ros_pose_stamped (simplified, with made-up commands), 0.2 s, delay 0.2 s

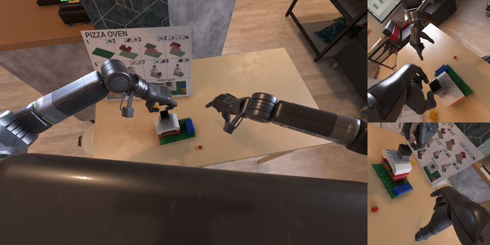R 354 -106 94, 0 1 -100, 70 71 1, 72, tips 15 -12 123, 15 106 124, 6 44 74, -10 40 66, -21 39 60. L 336 110 140, -2 2 -100, -26 97 2, 12, tips 17 -28 107, 18 -64 108, 6 -45 64, -10 -42 58, -22 -41 52. Base. Head 5 66. Camera 54 5 692, 39 3 -92, 9 -100 0
right_pose: {position: {x: 0.3537, y: -0.1056, z: 0.0937}, orientation: {x: -0.381, y: -0.925, z: -0.004, w: 0.000}}
right_gripper: {position: 0.0719}
right_thumb: {thumb_x: 0.0148, thumb_y: -0.0120, thumb_z: 0.1229}
right_index: {index_x: 0.0150, index_y: 0.1060, index_z: 0.1235}
right_middle: {middle_x: 0.0062, middle_y: 0.0439, middle_z: 0.0741}
right_ring: {ring_x: -0.0098, ring_y: 0.0404, ring_z: 0.0655}
right_little: {little_x: -0.0214, little_y: 0.0389, little_z: 0.0598}
left_pose: {position: {x: 0.3356, y: 0.1100, z: 0.1399}, orientation: {x: 0.131, y: -0.991, z: -0.009, w: 0.009}}
left_gripper: {position: 0.0117}
left_thumb: {thumb_x: 0.0174, thumb_y: -0.0276, thumb_z: 0.1071}
left_index: {index_x: 0.0178, index_y: -0.0641, index_z: 0.1077}
left_middle: {middle_x: 0.0063, middle_y: -0.0445, middle_z: 0.0641}
left_ring: {ring_x: -0.0099, ring_y: -0.0419, ring_z: 0.0579}
left_little: {little_x: -0.0218, little_y: -0.0412, little_z: 0.0524}
base: {forward: 0.0000, left: 0.0000, turn_left: 0.000}
head: {pan: 0.086, tilt: 1.153}

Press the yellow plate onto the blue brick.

right_pose: {position: {x: 0.3540, y: -0.1055, z: 0.0935}, orientation: {x: -0.381, y: -0.925, z: -0.004, w: 0.001}}
right_thumb: {thumb_x: 0.0148, thumb_y: -0.0121, thumb_z: 0.1229}
right_index: {index_x: 0.0150, index_y: 0.1062, index_z: 0.1239}
right_middle: {middle_x: 0.0062, middle_y: 0.0439, middle_z: 0.0742}
right_ring: {ring_x: -0.0098, ring_y: 0.0403, ring_z: 0.0654}
right_little: {little_x: -0.0207, little_y: 0.0390, little_z: 0.0593}
left_pose: {position: {x: 0.4008, y: 0.1642, z: 0.1573}, orientation: {x: -0.038, y: -0.999, z: -0.007, w: 0.005}}
left_gripper: {position: 0.0177}
left_thumb: {thumb_x: 0.0165, thumb_y: -0.0242, thumb_z: 0.1069}
left_index: {index_x: 0.0169, index_y: -0.0694, index_z: 0.1075}
left_middle: {middle_x: 0.0063, middle_y: -0.0435, middle_z: 0.0733}
left_ring: {ring_x: -0.0099, ring_y: -0.0408, ring_z: 0.0642}
left_little: {little_x: -0.0214, little_y: -0.0396, little_z: 0.0558}
base: {forward: 0.0000, left: 0.0001, turn_left: 0.000}
